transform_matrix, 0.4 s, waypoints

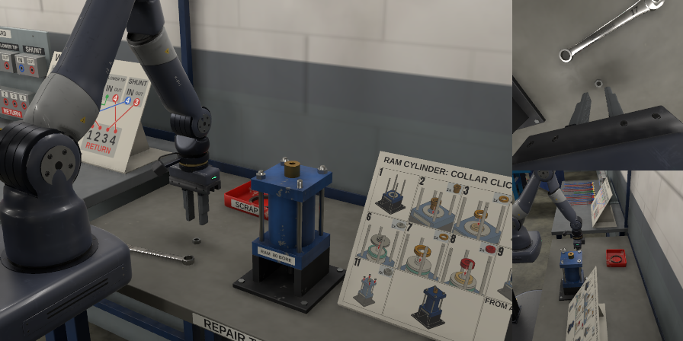R 432 -19 65, 0 -1 -100, 4 100 -1, 29. Base. Camera -528 -850 665, 77 53 -36, 57 -82 -2
matrix: -0.999 0.037 -0.002 0.432 0.037 0.999 -0.008 -0.019 0.001 -0.008 -1.000 0.065; gripper: 0.029
base: 0.000 0.000 0.000

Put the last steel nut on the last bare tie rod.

matrix: -0.994 -0.107 0.003 0.430 -0.107 0.994 -0.004 -0.017 -0.002 -0.005 -1.000 0.014
